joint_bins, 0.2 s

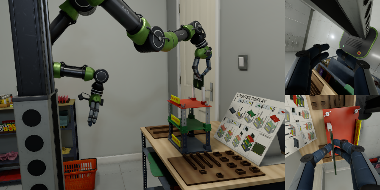R joints -36 51 56 -19 -78 -143, 654 174 386, -11 2 -99, -99 2 11, 0, tips 0 -7 145, 12 8 146, -12 8 146. L joints -2 -52 132 0 -98 -85, 79 132 195, -20 -64 -74, -24 77 -59, 17, tips 0 18 145, 12 -16 146, -12 -16 146. Torso joints 820. Base. Camera 106 -1029 474, 19 97 -14, 98 -19 -3

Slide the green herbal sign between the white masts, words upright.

128 128 126 128 130 129 0 128 128 128 128 128 128 128 128 128 127 128 128 128 128 129 34 128 128 128 128 128 128 128 128 128 128 128 128 128
